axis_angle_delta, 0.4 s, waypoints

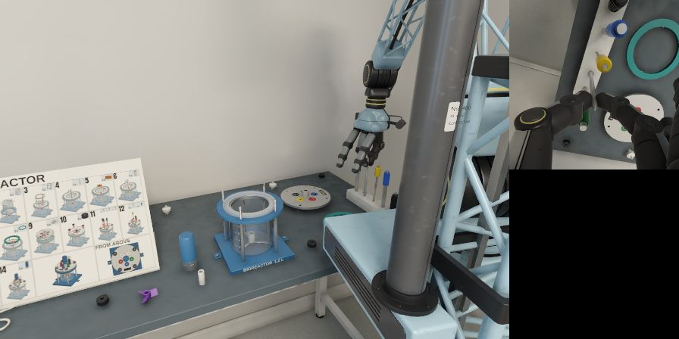R 521 -64 167, -2 5 -100, -44 90 5, 1, tips 0 -14 175, 30 106 171, 0 11 178, -30 106 170. Base. Camera -378 473 535, 92 -15 -37, -18 -98 -4

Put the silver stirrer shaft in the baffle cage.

position: -2.0 5.3 6.9; gripper: 0.0; thumb: 0.0 1.8 -0.8; index: 0.0 -0.3 0.1; middle: 0.0 -2.8 -1.4; ring: 0.0 -1.0 0.6
